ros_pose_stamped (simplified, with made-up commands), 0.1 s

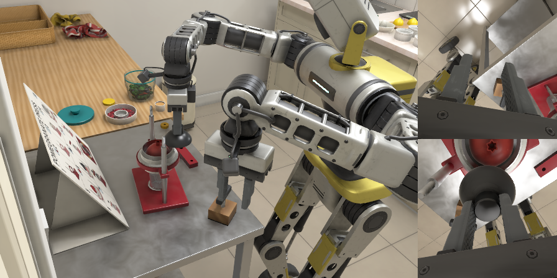R 473 -80 233, 0 0 -100, -28 -96 0, 29. L 465 280 293, 0 0 -100, 69 -72 0, 36. Base. Camera 719 794 803, -30 -77 -56, -94 33 4
right_pose: {position: {x: 0.4730, y: -0.0796, z: 0.2327}, orientation: {x: -0.990, y: 0.141, z: 0.001, w: 0.001}}
right_gripper: {position: 0.0292}
left_pose: {position: {x: 0.4651, y: 0.2805, z: 0.2935}, orientation: {x: -0.928, y: -0.373, z: 0.000, w: 0.002}}
left_gripper: {position: 0.0362}
base: {forward: 0.0000, left: 0.0000, turn_left: 0.000}

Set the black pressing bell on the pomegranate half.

right_pose: {position: {x: 0.5110, y: -0.1069, z: 0.2367}, orientation: {x: -0.999, y: 0.050, z: 0.001, w: 0.001}}
right_gripper: {position: 0.0243}
left_pose: {position: {x: 0.4653, y: 0.2807, z: 0.2933}, orientation: {x: -0.928, y: -0.372, z: 0.001, w: 0.002}}
